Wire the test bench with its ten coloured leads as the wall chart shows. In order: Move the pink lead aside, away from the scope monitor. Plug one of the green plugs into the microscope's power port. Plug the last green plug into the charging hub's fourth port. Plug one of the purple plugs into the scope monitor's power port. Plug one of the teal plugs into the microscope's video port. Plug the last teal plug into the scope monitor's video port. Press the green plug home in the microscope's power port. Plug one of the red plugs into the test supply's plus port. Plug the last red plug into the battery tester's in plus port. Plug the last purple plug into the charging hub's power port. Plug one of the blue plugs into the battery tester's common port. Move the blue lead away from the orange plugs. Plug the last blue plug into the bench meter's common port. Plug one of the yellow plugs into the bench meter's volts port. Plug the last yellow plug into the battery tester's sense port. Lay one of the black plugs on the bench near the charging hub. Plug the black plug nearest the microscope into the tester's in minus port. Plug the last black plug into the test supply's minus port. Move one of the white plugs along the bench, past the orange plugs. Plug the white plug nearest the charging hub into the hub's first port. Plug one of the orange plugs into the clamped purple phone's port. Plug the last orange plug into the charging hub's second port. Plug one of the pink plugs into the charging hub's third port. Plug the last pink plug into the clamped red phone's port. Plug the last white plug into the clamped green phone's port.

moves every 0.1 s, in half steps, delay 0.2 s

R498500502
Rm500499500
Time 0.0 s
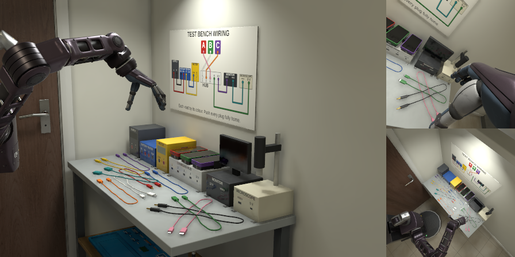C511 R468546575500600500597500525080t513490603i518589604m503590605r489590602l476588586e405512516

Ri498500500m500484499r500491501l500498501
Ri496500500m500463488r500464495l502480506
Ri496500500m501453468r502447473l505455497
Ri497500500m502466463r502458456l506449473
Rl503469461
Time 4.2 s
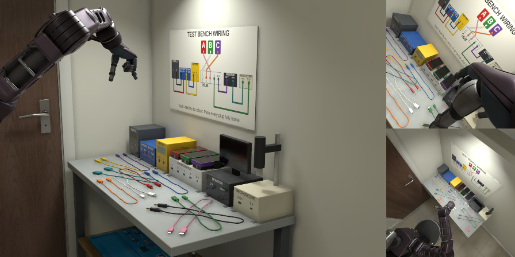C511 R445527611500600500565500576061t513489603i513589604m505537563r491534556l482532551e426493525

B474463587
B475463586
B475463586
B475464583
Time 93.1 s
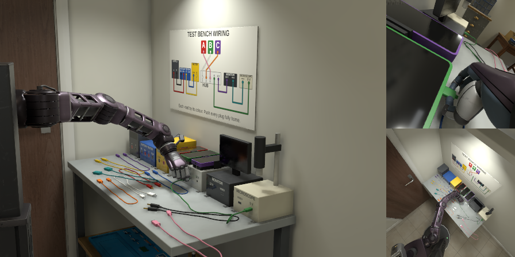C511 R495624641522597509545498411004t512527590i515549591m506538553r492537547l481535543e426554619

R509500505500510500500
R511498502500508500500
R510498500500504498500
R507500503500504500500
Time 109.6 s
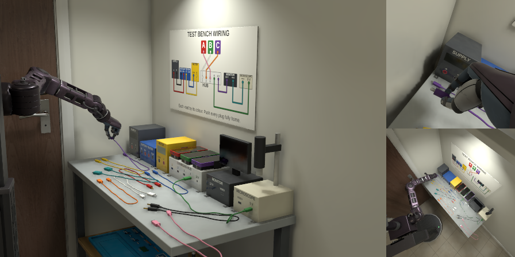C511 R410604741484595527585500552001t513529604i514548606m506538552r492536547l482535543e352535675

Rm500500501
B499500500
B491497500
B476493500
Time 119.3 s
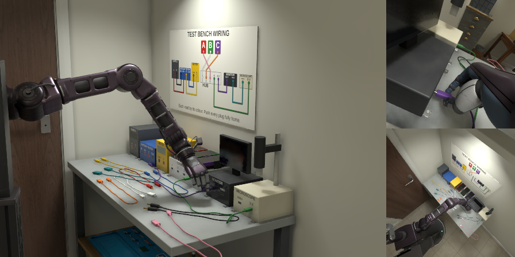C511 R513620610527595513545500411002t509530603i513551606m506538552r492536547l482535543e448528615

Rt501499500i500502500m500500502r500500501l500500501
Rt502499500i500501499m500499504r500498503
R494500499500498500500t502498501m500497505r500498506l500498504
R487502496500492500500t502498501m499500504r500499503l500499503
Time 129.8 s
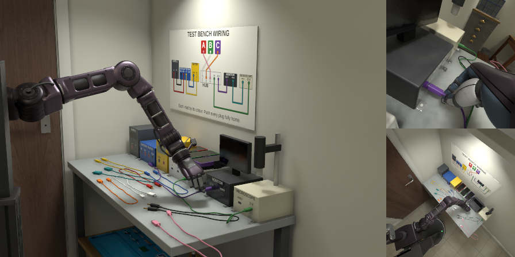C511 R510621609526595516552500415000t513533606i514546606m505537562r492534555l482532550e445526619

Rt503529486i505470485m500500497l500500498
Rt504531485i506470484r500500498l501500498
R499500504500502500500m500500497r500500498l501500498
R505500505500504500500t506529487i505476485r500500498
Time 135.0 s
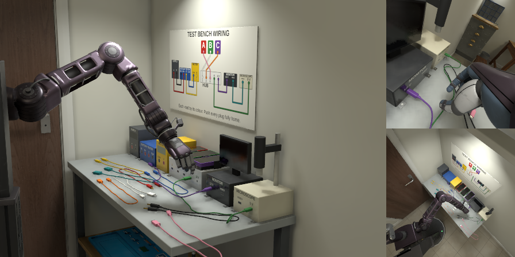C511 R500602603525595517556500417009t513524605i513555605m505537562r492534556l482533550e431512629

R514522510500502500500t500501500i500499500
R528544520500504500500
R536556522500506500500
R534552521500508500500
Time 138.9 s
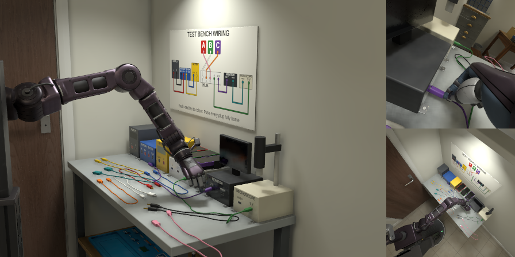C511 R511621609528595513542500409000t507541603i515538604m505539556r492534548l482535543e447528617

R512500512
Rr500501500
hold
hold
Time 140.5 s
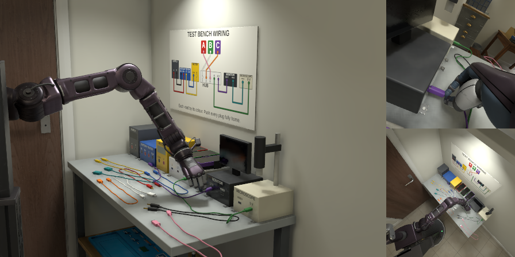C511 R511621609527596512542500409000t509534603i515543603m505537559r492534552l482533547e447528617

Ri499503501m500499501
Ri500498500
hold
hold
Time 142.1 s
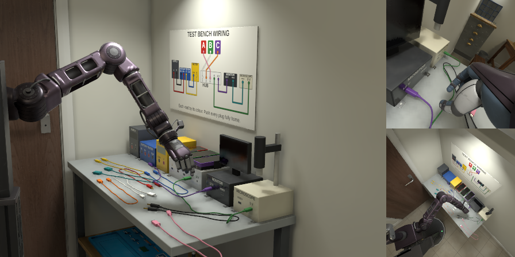C511 R499603602525596516555499417009t513524604i513555605m505536562r492534555l482533550e432512628

hold
R498498498500498500500
hold
hold
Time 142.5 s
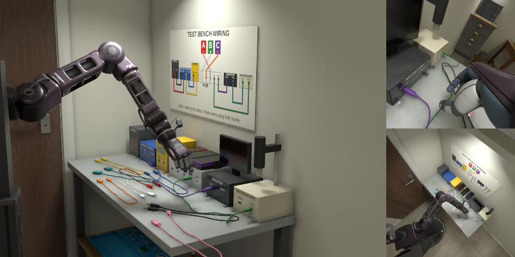C511 R498603602525596516555500417009t513524604i513555605m505536562r492534555l482533550e431511629

R498500500
hold
R500504502
R516522510500504500500t500505499i501494499m500500499r500500499
R534542521502506498500t500499500i500499500m500501500r499500500
R543550525502506498500t500507498i501493498m500500499r500500499
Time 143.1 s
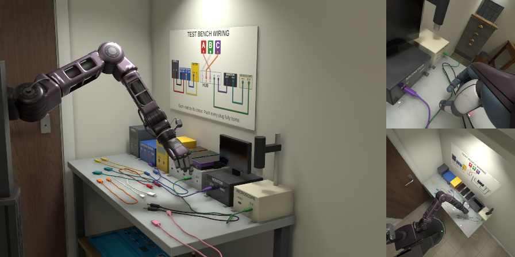C511 R498603602524596516556500417009t513524604i513555605m505536562r492534555l482533550e431512629

R540548524502506498500t499499501i499502501m500500501r500500501
R530542519
R518536513502502498500t500497501i499504501
R512530508e522532484
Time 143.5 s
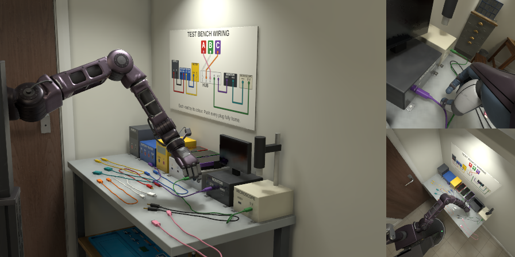C511 R507612607526595515552500415003t513528603i513550604m505537562r492534555l482533550e440519623

R507526507e517522483
R505520503e512520490
R502514502500500500500e507516495
hold
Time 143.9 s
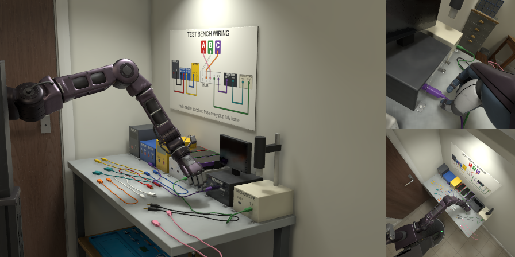C511 R510619609527595516551500414008t513525604i513554605m505537563r492534556l482533550e444525620

hold
hold
Rt500505500i501495500
hold
Ri501495500
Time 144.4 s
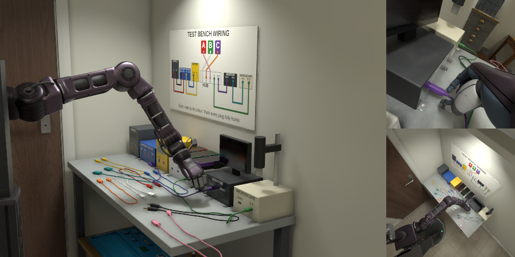C511 R510621609526595516551500414008t513525604i513554605m505537563r492534556l482533550e445527620

Rt500504500i500495500
Rt500504500i500495500
Rt500504500i501494500
Rt500504500i501494499
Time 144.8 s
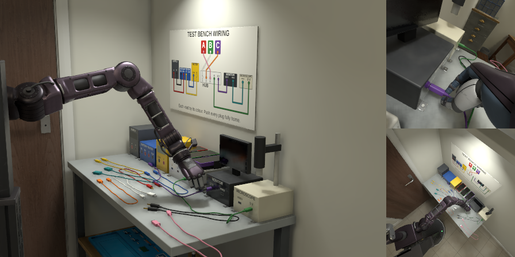C511 R511621609526595516551500414000t513530604i514548606m505537563r492534556l482533550e445527620

Rt500505500i501494499
Rt500507500i501493498
Rt500507499
Rt500508497i501492497r500500499
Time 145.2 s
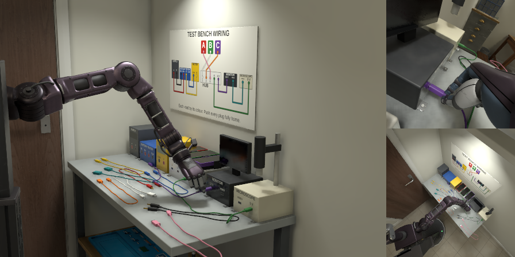C511 R510621609527595516551500414000t513532605i514545606m505537563r492534556l482533550e445527620

Rt501518494i503482493m500500498r500500498l500501499
Rt502525490i504476488m500500497r500500497l501500498
Rt502525489i505475487l501500498
R500500500m500500497r500500498l501500498
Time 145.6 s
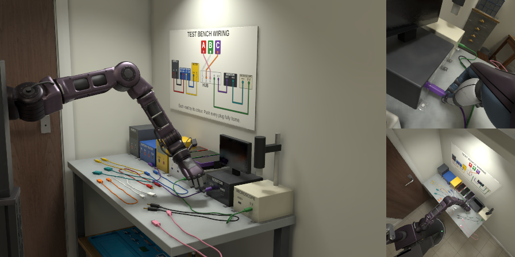C511 R510621609526595516551500414000t513535605i514544606m505537562r492534555l482533549e445527620

Rt505519492i503483491r500500498l500500498
R502500502500502500500t507520491i503483490m500500497r500500498l500500498
R505500503500506500500i503482490r500500498l500500498
R505502505500508500500m500500497r500500498l500500498
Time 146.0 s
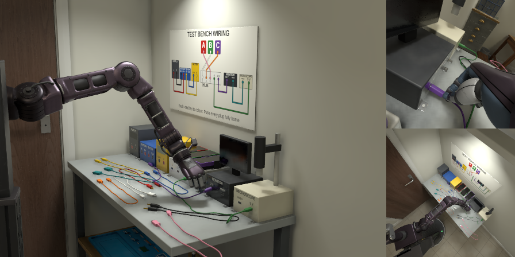C511 R511621609527595516551500414000t507539604i515538604m505537559r492534552l483533547e445527620

R505502507500508500500r500500498
R506502509502508500500m500500498r500501498l500501499
R508502511502508500500t508520491m500500498l500501499
R508500513500506500500m500500498r500501499
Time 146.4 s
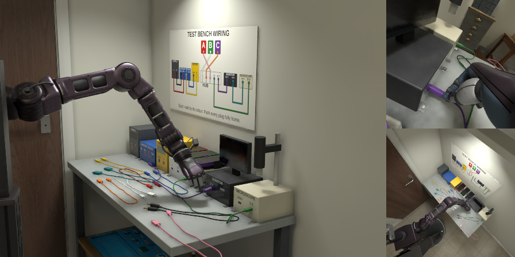C511 R511621609527595514547500412000t507539604i515537604m505537556r492534550l482533544e446528618

R508498513500504498500m500500498r500501499l500501499
R510498512502504498500m500500498
R512498510i504482490m500500498
Rr499501499
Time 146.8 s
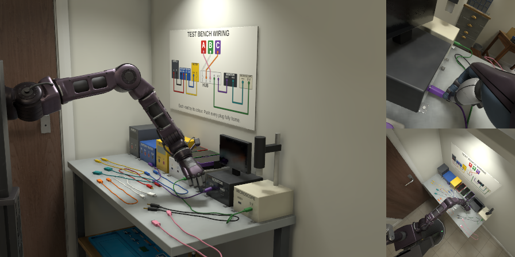C511 R511621610527595512542499409000t507540603i515537604m505538555r492535548l482534543e447528617

R513500508t508520492
R513502508
R513504508
Ri504482490
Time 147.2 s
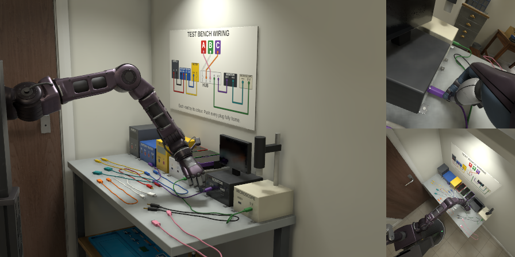C511 R511621609527595512541500409000t506540603i515537604m505538554r491536547l482535543e447528617

R512506510t509521491i504482489
R512506512
R511504514
R511502514
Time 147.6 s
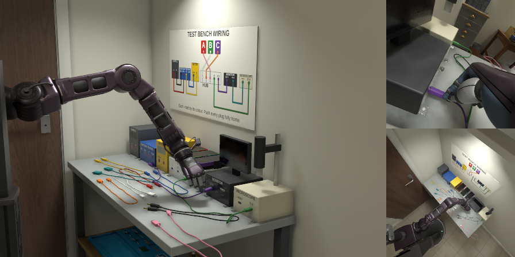C511 R511621609528595512541500409000t506540604i515536603m505539554r491536547l482535543e447529616

hold
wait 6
R511502514
hold
R511504514
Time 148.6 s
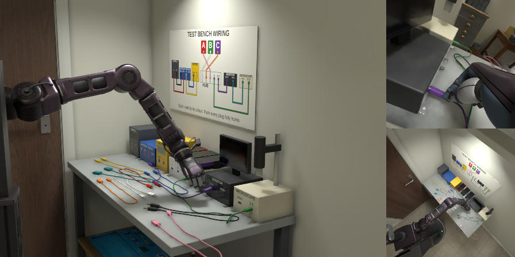C511 R511621609528595512541500409000t506540604i515537603m505539554r491536547l482535543e447529617

R511504514
R511504514
hold
R511502514
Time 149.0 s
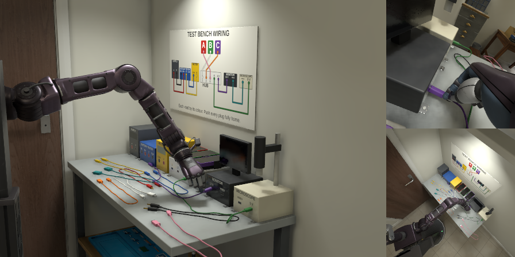C511 R511621610528595512541500409000t506541604i515537603m505539554r491536547l482535543e447529617

hold
R511502514
hold
hold
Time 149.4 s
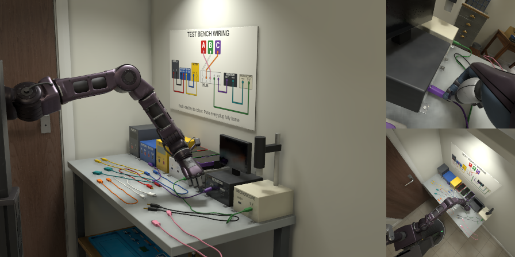C511 R511621610528595512541500409000t506541604i515537603m505539554r491536547l482535543e447529617

hold
hold
hold
hold
hold
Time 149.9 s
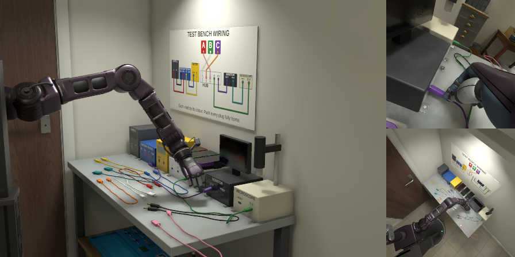C511 R511621610528595512541500409000t506541604i515537603m505539554r491536547l482535543e447529617

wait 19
R512500512
R512498510
R514498510t508521491
R513496508
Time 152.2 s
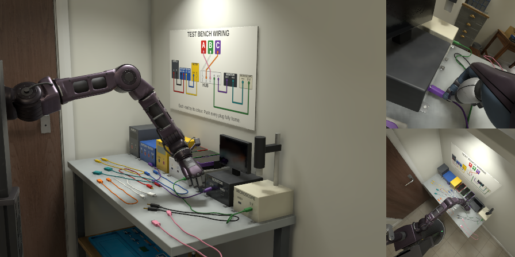C511 R511621610527595512541500409000t506541604i515537603m505539554r491536547l482535543e447529617

hold
R514496510
hold
R512496512
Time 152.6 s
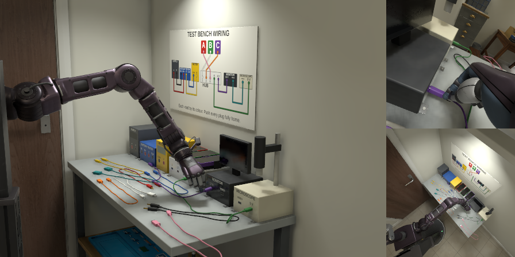C511 R511621610527595512541500409000t506541603i515537603m505539554r491536547l482535543e447528617

hold
hold
hold
hold
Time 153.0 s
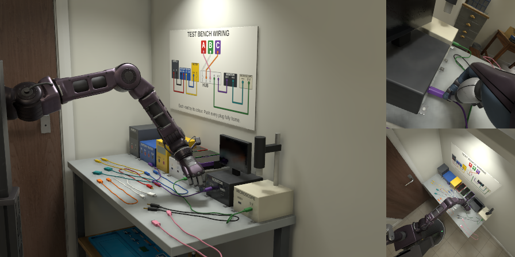C511 R511620610527596512541500409000t506541603i515537603m505539554r491536547l482535543e447528617

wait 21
R513500514
hold
R513498516
R513498514
Ri504481489
R514498512
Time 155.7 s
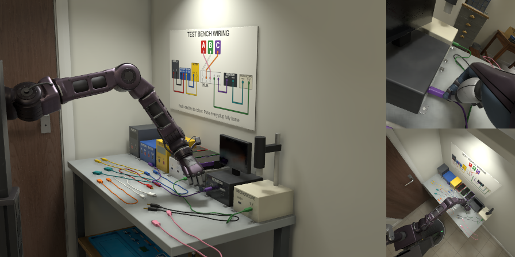C511 R511620610527596512541500409000t506541603i515537604m505539554r491536547l482535543e447528617

hold
hold
hold
hold
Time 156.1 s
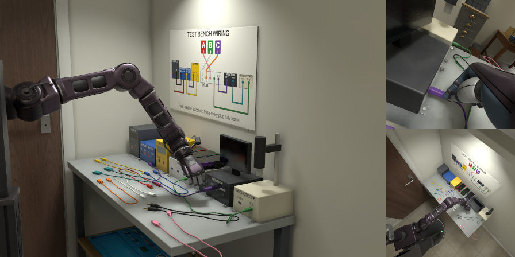C511 R511620610527596512541500409000t506541603i515537604m505539554r491536547l482535543e447528617

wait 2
R510500509502500498500
R505500507500500500500
R503500504
R498500498
R495500497
R491500497
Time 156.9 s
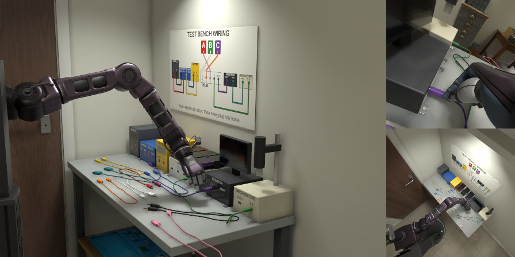C511 R511620610526596511541500409000t506541603i515537604m505539554r491536547l482535543e447527617

R489498496
R489498494
Ri503486492
hold
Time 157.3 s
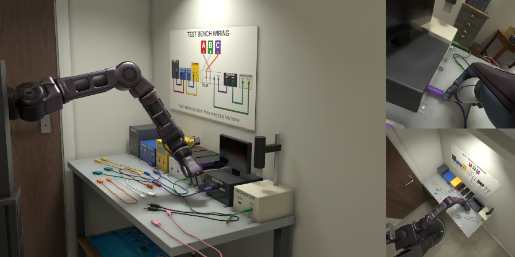C511 R510620609527596512541500409000t507542603i516533602m505539554r491536547l482535543e446526618

hold
hold
hold
hold
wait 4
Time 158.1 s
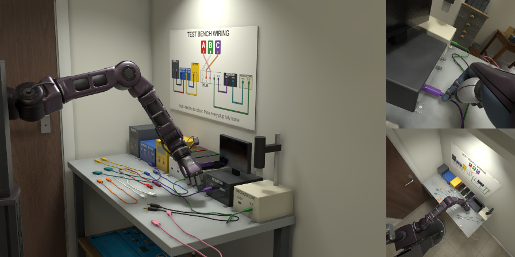C511 R509620609527596512541500409000t507543603i516531601m505539554r491536547l482535543e445526618

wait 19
Rt508518492i502489493
Rt507510496i501496497m500498501r500500501l500500501
Rt506494501i498511503m500499503r500499503l500499502
Rt506482502i497521504m500498505r500498507l501498506
Rt506481502i497522504l500499504
Rt506482503i497521505
R496498499m500500502r500500502l500500501
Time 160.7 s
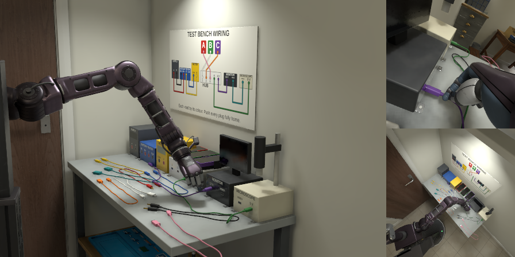C511 R509620609527596512541500409000t507543602i516533600m505538555r491535549l482534544e445526618

Rm500500502l501500501
Rl501500501
R496488499m500500502l500500501
R491474497l500500501
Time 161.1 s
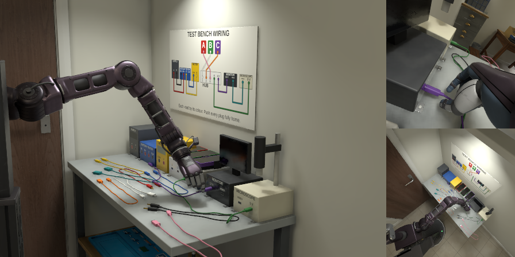C511 R509620609527596512541500409008t513525604i513554605m505537560r491534555l482533548e445526619

R485464492
R475458486500496500500
R464452480500492500500
R455446475500488500500
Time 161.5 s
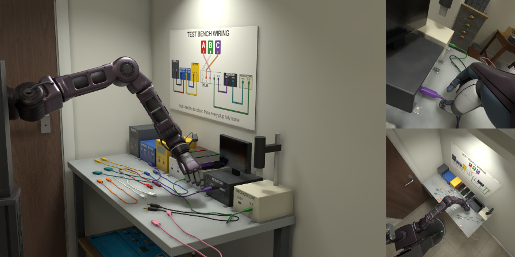C511 R508616608527596512541500409009t513524605i513555605m505537562r491534555l482533550e443522620

R453444471500488500500
R453448473500488500500
R469468483
hold
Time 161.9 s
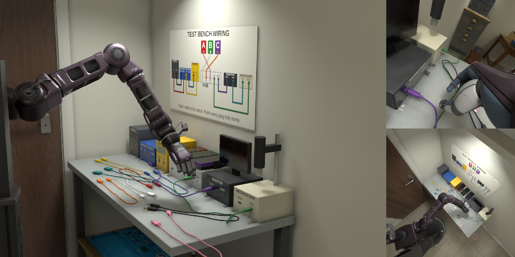C511 R500605603526595514548500412009t513524605i513555605m505537562r491534555l482533550e435511625

R498500498
hold
hold
Rt500499500i500501500
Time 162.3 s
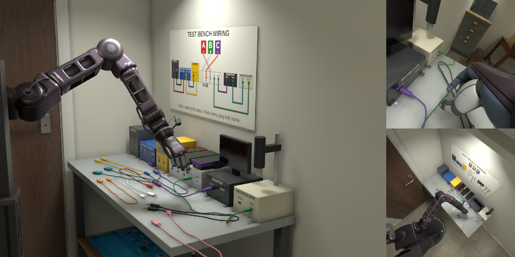C511 R496601601526595515550500414009t513524605i513555605m505537562r491534555l482533550e430509628

Rt500492502i499510502
Rt499480502i499522502
Rt500471500i500529499m500499500
Rt500474497i500523496
Ri501512497
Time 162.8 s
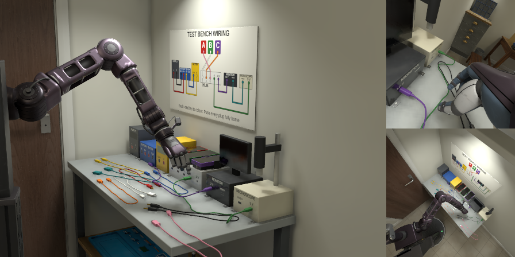C511 R496601601526596515550500414023t512515606i512566608m505537562r491534555l482533550e430509628

hold
hold
hold
B496499500
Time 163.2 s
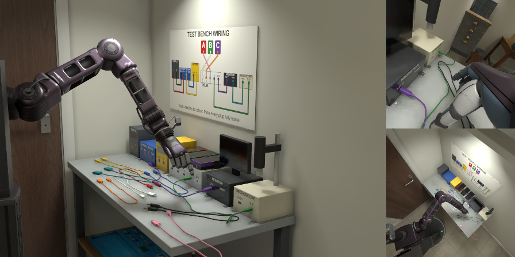C511 R496601601526596515550500414058t512491604i513587605m505536562r491534555l482533550e430509628

B485496500
B473492500
B468491500
B476493500
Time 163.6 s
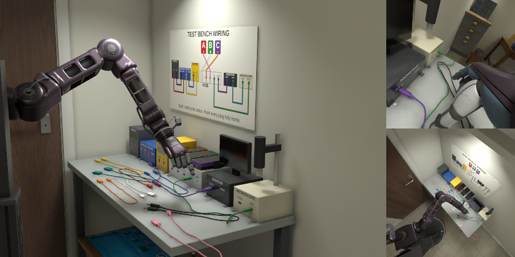C511 R497601600526596515550500414060t512490603i513589604m505536562r491534555l482533550e432509626

B489497500
hold
hold
hold
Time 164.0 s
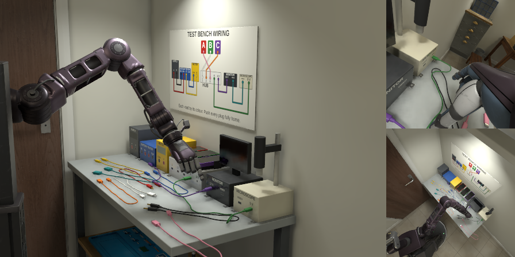C511 R504601589525596516550501414060t512490603i513589604m505536562r491534555l482533550e437509617

hold
hold
hold
hold
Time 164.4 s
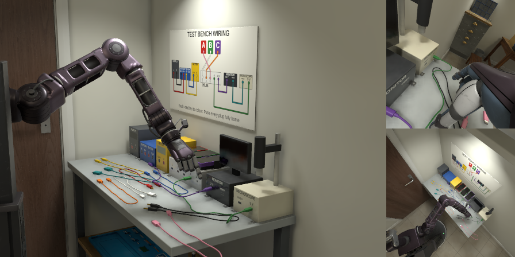C511 R502601591526596515550500414060t512490603i513589604m505536562r491534555l482533550e437509617

R476498528500486500500t500504501i499495501
R454500554500470500500
R441500569498462500500t500506501i500495501
R437502571498462500500t500506501i500495501
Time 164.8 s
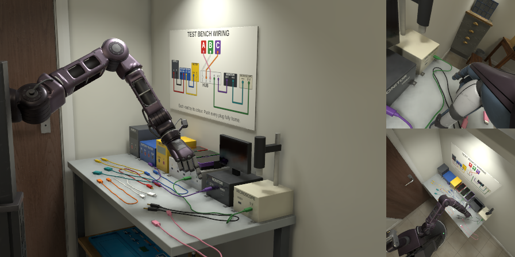C511 R502601591525595515551500414060t512490603i513588604m505536562r491534555l482533550e434510620

R439502571500462502500t500512502i500489502m500500498r500500499l501500499
R441502569500462502500t500504501i500495501m500501500r501500500l501500500
R443500568500462502500t500509501i500491501m500500499r500500498l500500499
R441500571500460500500t500499500i500502500m500500501r500500501l500500501
